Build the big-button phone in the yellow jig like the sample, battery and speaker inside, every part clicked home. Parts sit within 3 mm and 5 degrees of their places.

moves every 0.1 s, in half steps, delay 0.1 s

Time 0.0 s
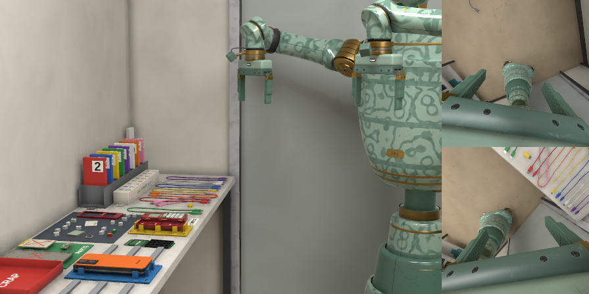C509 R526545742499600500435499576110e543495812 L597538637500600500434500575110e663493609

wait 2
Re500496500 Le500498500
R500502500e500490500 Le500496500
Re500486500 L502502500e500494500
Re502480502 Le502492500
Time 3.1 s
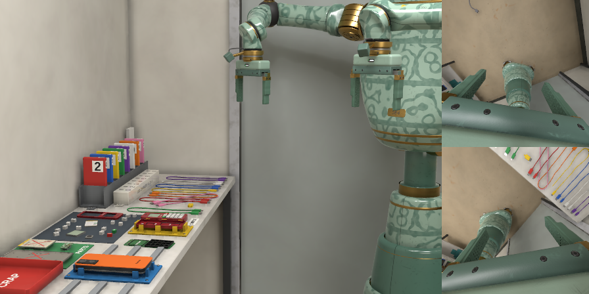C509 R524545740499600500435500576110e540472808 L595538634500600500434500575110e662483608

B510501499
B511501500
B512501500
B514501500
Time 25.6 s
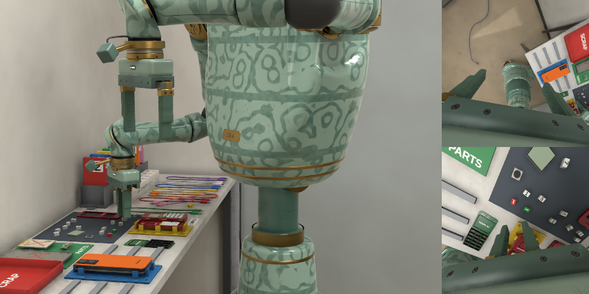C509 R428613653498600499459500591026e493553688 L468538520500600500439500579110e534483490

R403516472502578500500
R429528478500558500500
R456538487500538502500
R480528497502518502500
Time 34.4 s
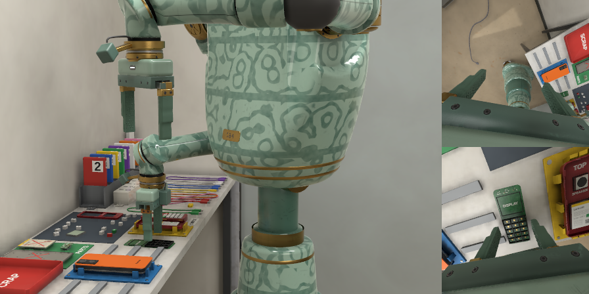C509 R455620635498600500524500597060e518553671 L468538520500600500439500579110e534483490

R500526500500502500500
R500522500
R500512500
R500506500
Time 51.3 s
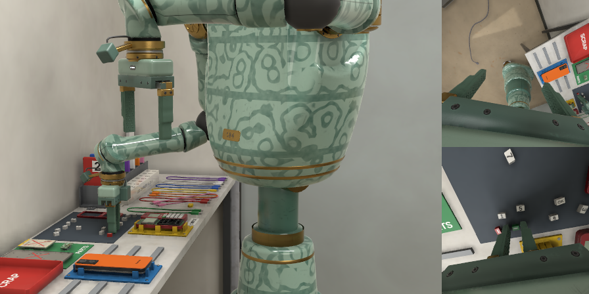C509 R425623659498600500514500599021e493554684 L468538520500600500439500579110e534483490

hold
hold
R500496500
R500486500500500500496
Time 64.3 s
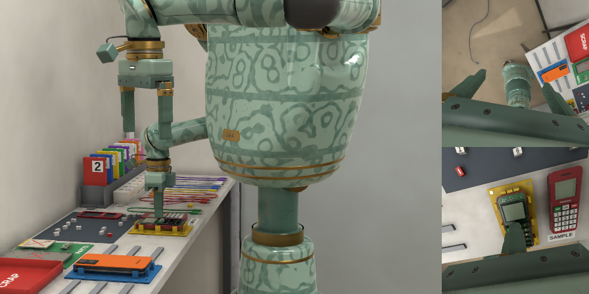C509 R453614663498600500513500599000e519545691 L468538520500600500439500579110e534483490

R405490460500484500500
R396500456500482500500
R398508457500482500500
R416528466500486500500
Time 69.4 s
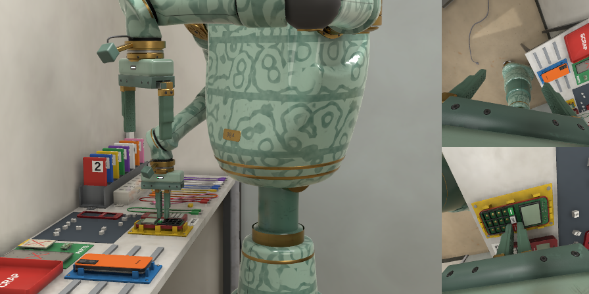C509 R459617668499600498401499515009e501529718 L468538520500600500439500579110e534483490

R500506500500500500509
R502504498500500500500
hold
R502498500
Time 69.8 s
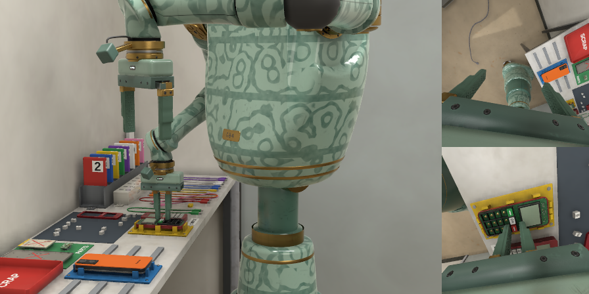C509 R458618668499600497401499515018e501529718 L468538520500600500439500579110e534483490

R500488502
R500480500
R500484500502500500500
R500492500504500501500
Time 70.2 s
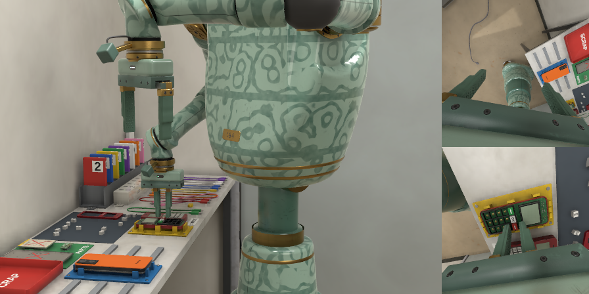C509 R459616668499600497401499515018e501528719 L468538520500600500439500579110e534483490

hold
hold
hold
R500500500500500500483
hold
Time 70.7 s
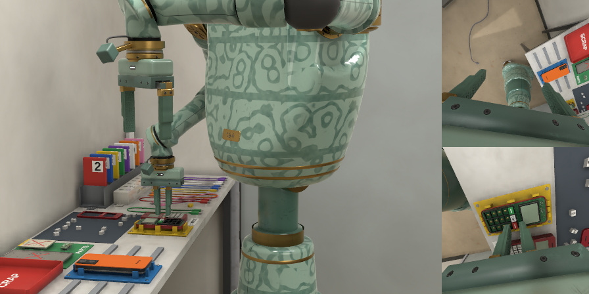C509 R459615668498600499401499515018e501528719 L468538520500600500439500579110e534483490

hold
hold
R500502500
R500510500
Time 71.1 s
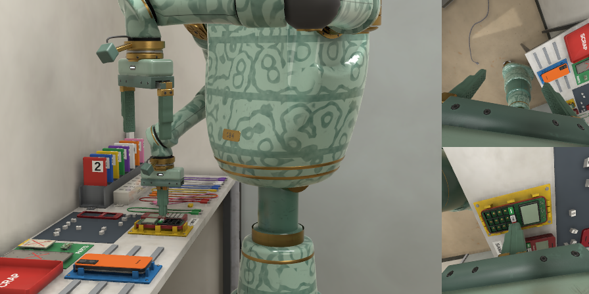C509 R459615668498600499401499515000e501528719 L468538520500600500439500579110e534483490

R500516500
R500516500
R502516500
R502518500
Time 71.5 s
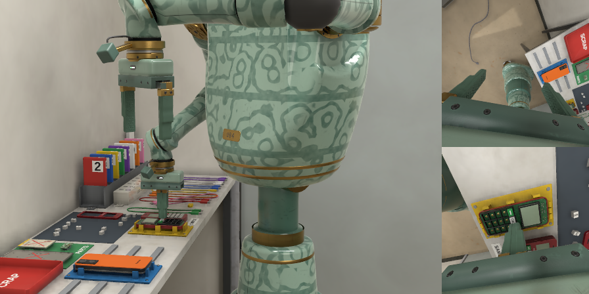C509 R458617668498600499401498515000e501529718 L468538520500600500439500579110e534483490

R502520500500500498500
hold
hold
R502506500e507506495
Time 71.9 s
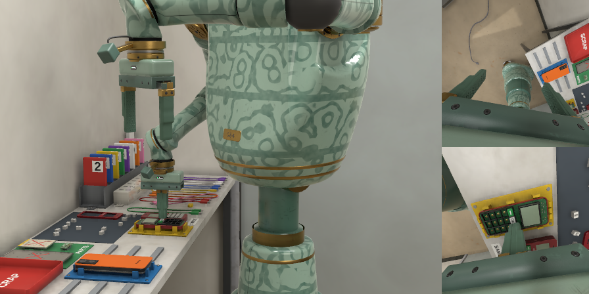C509 R458617668498600499401499515000e501529718 L468538520500600500439500579110e534483490

R498492500
R485482495
R463474490500502500517
R437480479500506500500
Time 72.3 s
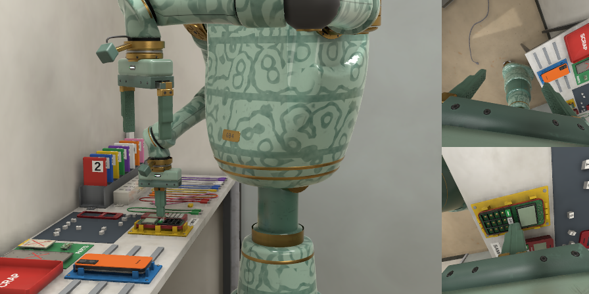C509 R455614667499600499401499516003e499530718 L468538520500600500439500579110e534483490

R412488471500506500500
R400494467500506500500e429538466
R398498467500508500500e428538458
R402504469500508500500e429534454
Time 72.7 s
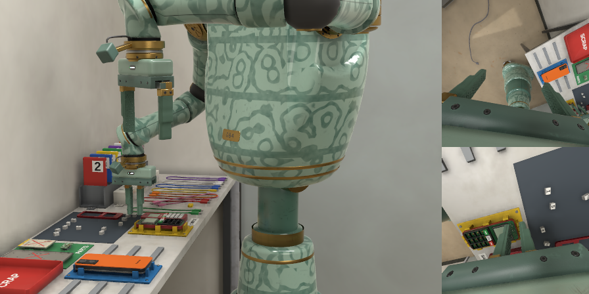C509 R437613661499600499402499520017e487535714 L468538520500600500439500579110e534483490

R406512470500506502500e433532450
R427530476500506502500
R452542484
R477530492
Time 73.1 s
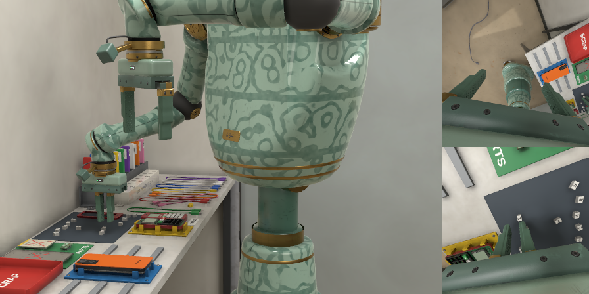C509 R420618656499600500403499525017e474542703 L468538520500600500439500579110e534483490

hold
hold
hold
R502508502
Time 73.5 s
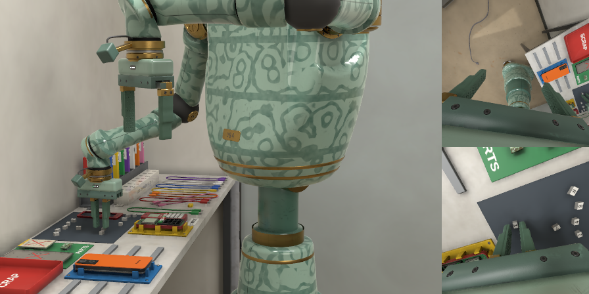C509 R418620655498600500403499525017e472544700 L468538520500600500439500579110e534483490

R502516502
R502516502
R500512500
R500506500
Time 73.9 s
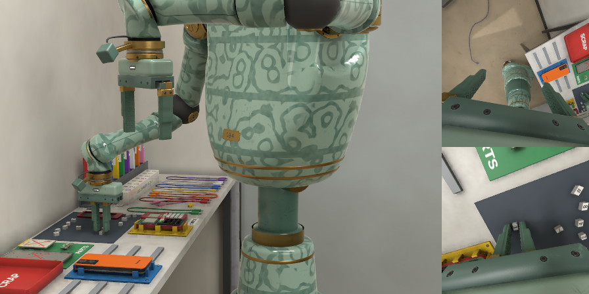C509 R418623655498600499403499525017e472544699 L468538520500600500439500579110e534483490

R500502500
hold
R500500500500500500490
hold
hold
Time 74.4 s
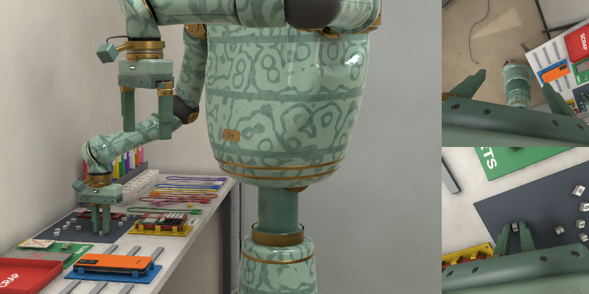C509 R418624655498600499403498525009e472545699 L468538520500600500439500579110e534483490

hold
R502492500
R502478500500500500497
R510464502500498500504
R526450504
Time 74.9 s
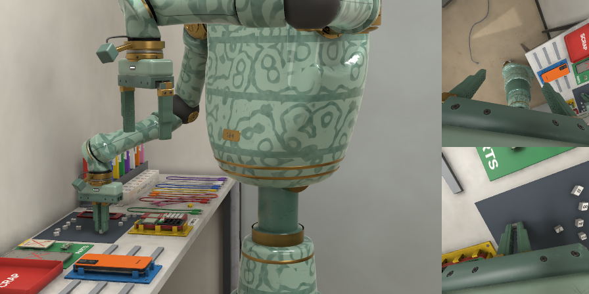C509 R418621655498600499403498525009e472544700 L468538520500600500439500579110e534483490

R552454507500498500500
R582468509500494498500e552480539
R600486510500492498500
R606496509500494500500
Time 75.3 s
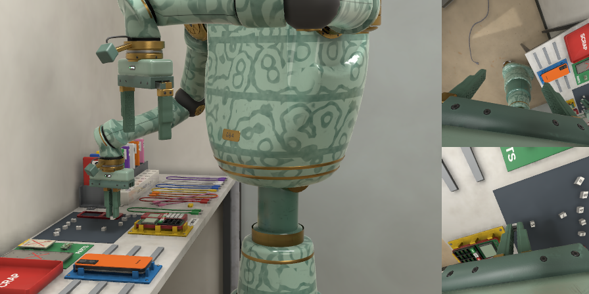C509 R428613657498600499403498522009e479540707 L468538520500600500439500579110e534483490

R608500510500494500500
R606504511500492498500
R589508511500494498500
R566512507500496500500
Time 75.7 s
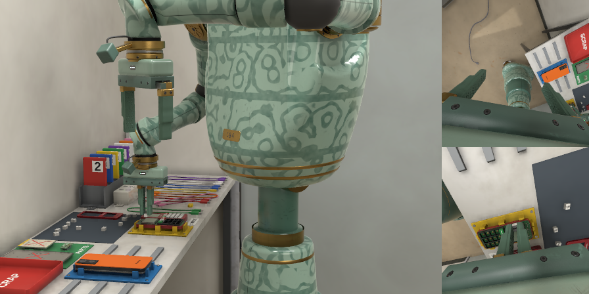C509 R451612659498600499401499517009e493534714 L468538520500600500439500579110e534483490

R540510503
R516506501
hold
hold
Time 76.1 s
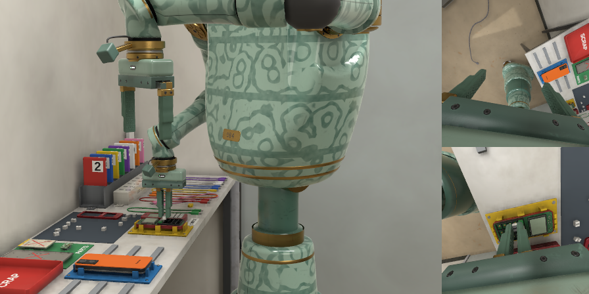C509 R460614660498600499401498515009e500532715 L468538520500600500439500579110e534483490

hold
R500506502e505502497
R500512502498500500500e505504497
R500516500
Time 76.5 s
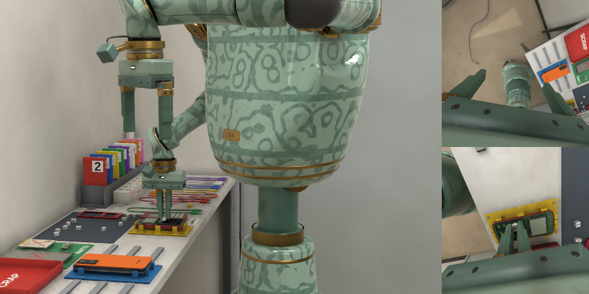C509 R460616660499600499401499515009e500533715 L468538520500600500439500579110e534483490

R502516500
hold
R500506500
hold
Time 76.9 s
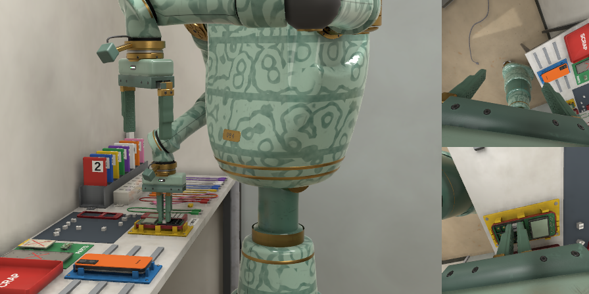C509 R460617660498600499401499515009e501533714 L468538520500600500439500579110e534483490

hold
R500506500500500500510
R500506500500500500509
R496506501
hold
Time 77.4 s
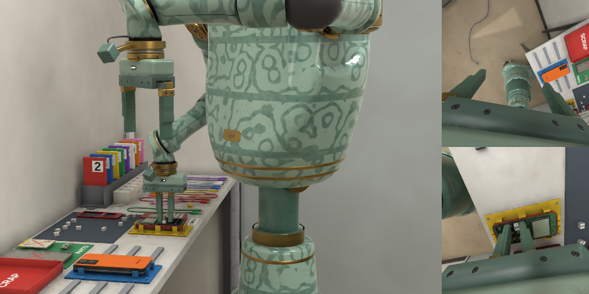C509 R461617660498600499401499516017e501533714 L469538520500600500439500579110e534483490

R498500502
R498490502
R498486502
R500488500
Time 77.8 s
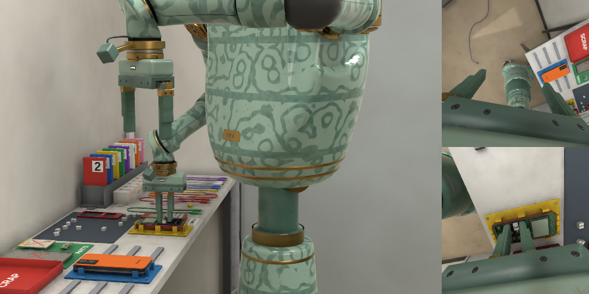C509 R460616660498600499401499516018e501533715 L468538520500600500439500579110e534483490

hold
hold
R498498500500500498483
hold
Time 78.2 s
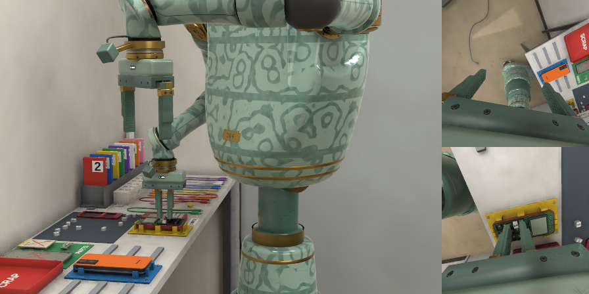C509 R460615660499600499401499516018e500533715 L468538520500600500439500579110e534483490

hold
R502500500
R502502500
R502506500
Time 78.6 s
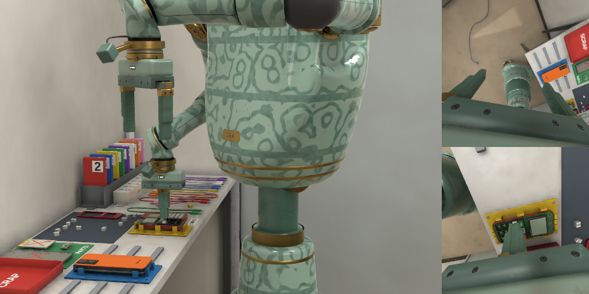C509 R460615660499600499401499516000e500533715 L468538520500600500439500579110e534483490

R500512500
R500516500
R500518500
R500516500
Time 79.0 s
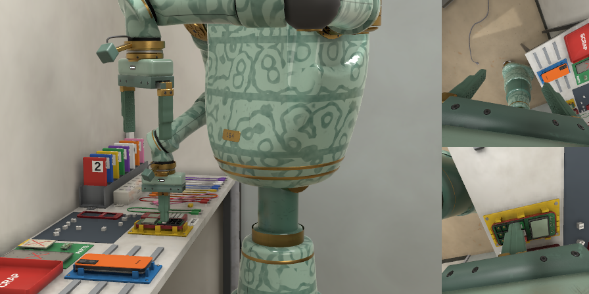C509 R460617660499600499401499515000e500533715 L468538520500600500439500579110e534483490

R500518500500500500500
R500520500
hold
hold
R498500502500500500510
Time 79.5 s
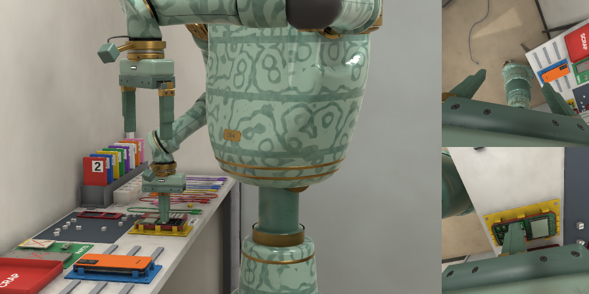C509 R460617660499600499401499515000e500534714 L469538520500600500439500579110e534483490

R498500502500500500505
R498502500
hold
hold
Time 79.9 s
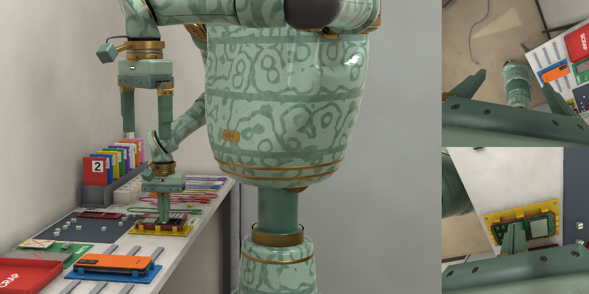C509 R460617660499600500401499515000e500533714 L468538520500600500439500579110e534483490

R500498500
R498492500
R485484504500508500500
R468482509500518500521
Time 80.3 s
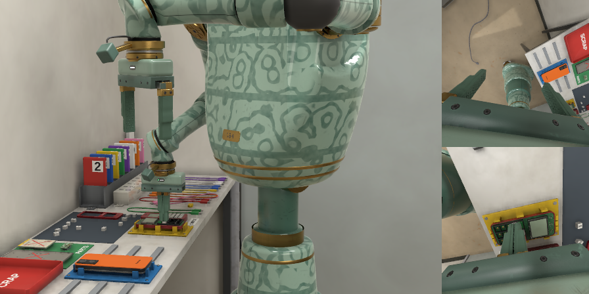C509 R460616660499600499401499516000e499533715 L468538520500600500439500579110e534483490

R434484517500536500500
R405488523500552500500
R388492528500562500500
R381496531500566500500
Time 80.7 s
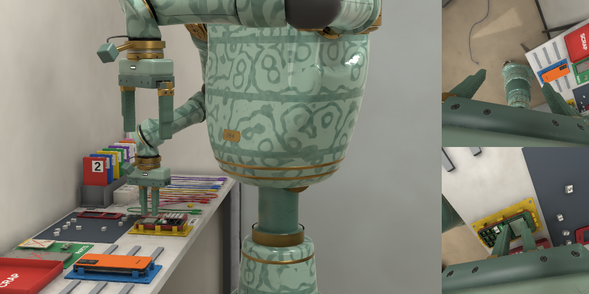C509 R444613664499600499410499544021e492537712 L468538520500600500439500579110e534483490

R377496530500568500500e441530464
R377498530500568502500e436530459
R379500531500566502500e430524458
R379504533500566502500e422518455
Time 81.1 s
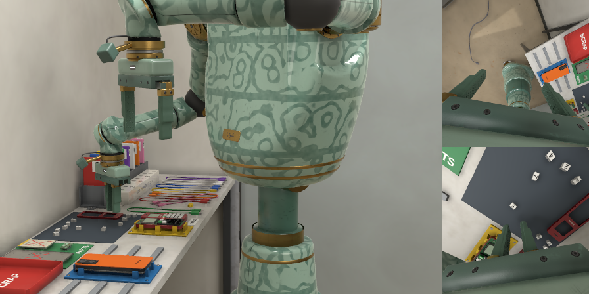C509 R418613671499600500443500582021e478542704 L468538520500600500439500579110e534483490

R386510530500562502500e419514450
R398518526502556500500
R426528518502540500500
R454536511502526502500
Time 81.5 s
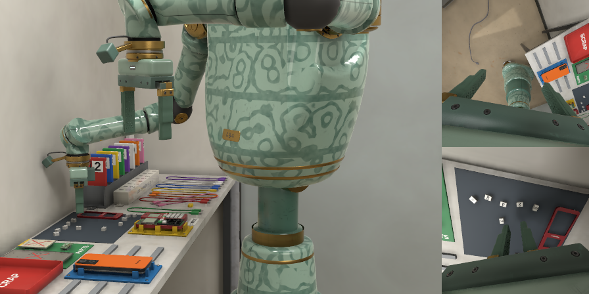C509 R394616676499600499483500599021e462544693 L468538520500600500439500579110e534483490

R481526507
hold
hold
hold
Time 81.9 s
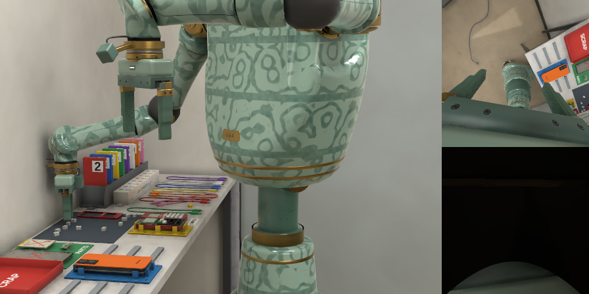C509 R390620678498600500491500600021e460545691 L468538520500600500439500579110e534483490

hold
hold
R502508498500502500500
R502516498500504500500
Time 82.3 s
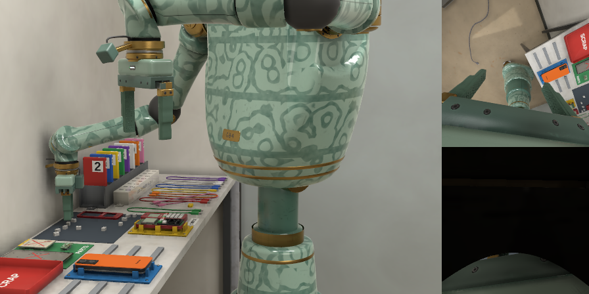C509 R390620678498600500491500600021e460545691 L468538520500600500439500579110e534483490

R500516500
R500512500
hold
R502502500500500500488
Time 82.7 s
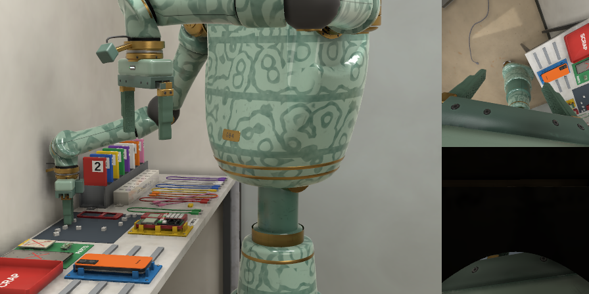C509 R390623677498600500492500600021e459545689 L468538520500600500439500579110e534483490

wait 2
R500500500
R500498500500500500496
R500486500
R500474500
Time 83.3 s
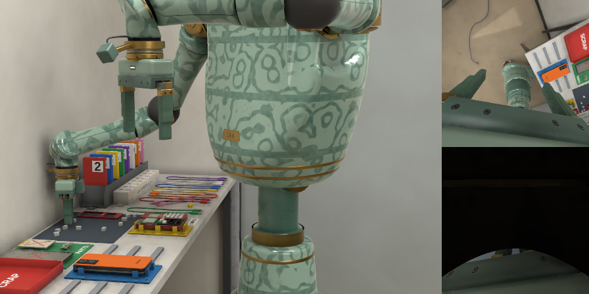C509 R390623677498600500492500600013e459545689 L468538520500600500439500579110e534483490

R506468499500494500500
R512468500500486500500
R523472498500474500500
R533476495500460500500
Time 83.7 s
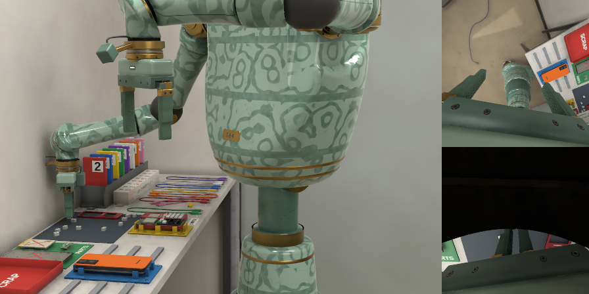C509 R391617677498600500488500599013e461544693 L468538520500600500439500579110e534483490

R546482491500444498500
R559486489500432498500
R567490489500422500500
R571492487500416500500e544482542
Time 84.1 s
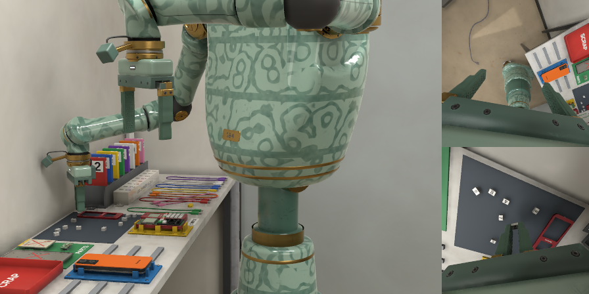C509 R403613675498600500445499583013e471541703 L468538520500600500439500579110e534483490

R573496486500414498500e540480537
R573498486500414498500e535476536
R573500486500414498500e530472537
R573500486498414498500e527472535
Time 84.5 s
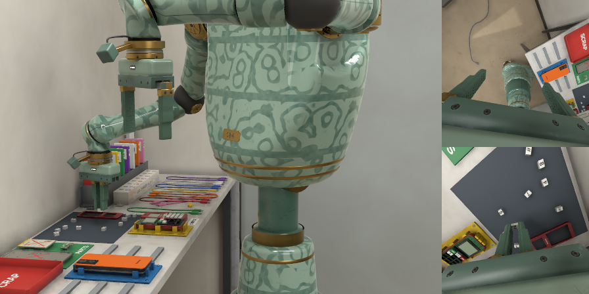C509 R418612672498600500406498533013e478536711 L468538520500600500439500579110e534483490

R571500487498414500500
R573500486500412500500
R573500486500414500500
R573502486500414498500e508470524
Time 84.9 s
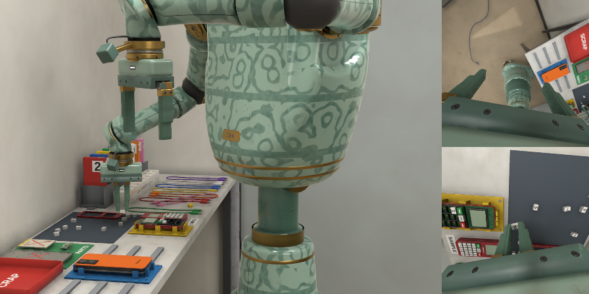C509 R434612669498600500405498469013e482529718 L468538520500600500439500579110e534483490

R571502487500414498500e505472521
R571502487498414500500e499472520
R567502487498420500500e495476515
R561504488500428500500
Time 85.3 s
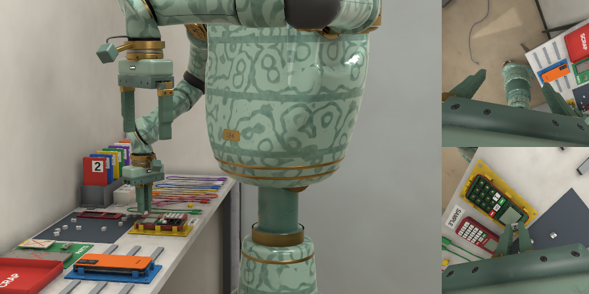C509 R450613666499600499442499419013e483523722 L468538520500600500439500579110e534483490

R550504490500440500500
R540504492500452500500
R527506494498468498500
R517508497500482498500
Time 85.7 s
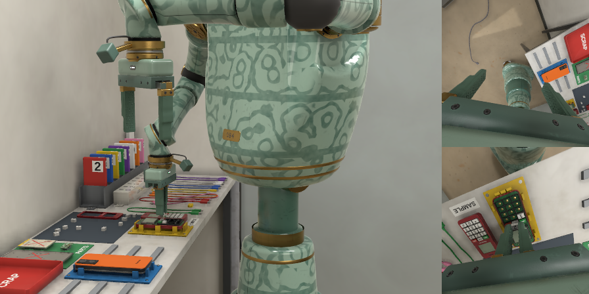C509 R460614664499600499479499402013e481521723 L468538520500600500439500579110e534483490

R506504499500492500500
hold
hold
R500500500
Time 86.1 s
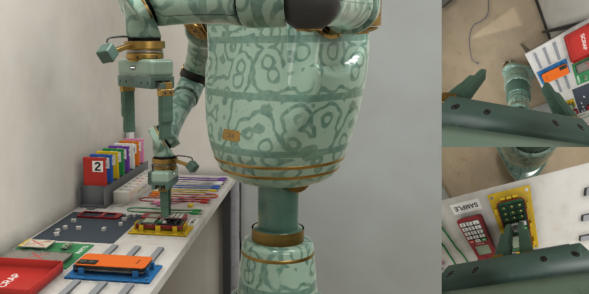C509 R461615664500600499485499401013e480521723 L468538520500600500439500579110e534483490

hold
R498506500
R496512499500500498500
R498516500
R500516500
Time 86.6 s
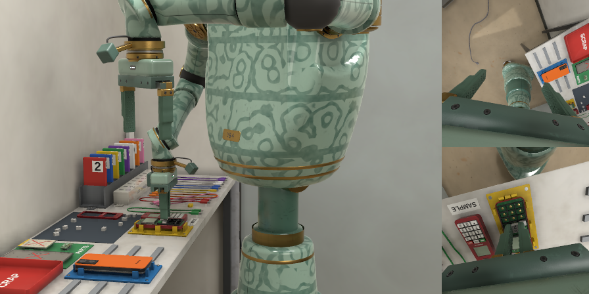C509 R461617664501600499485499401013e480523722 L468538520500600500439500579110e534483490

R500510500
hold
hold
hold
R500508500498500500510
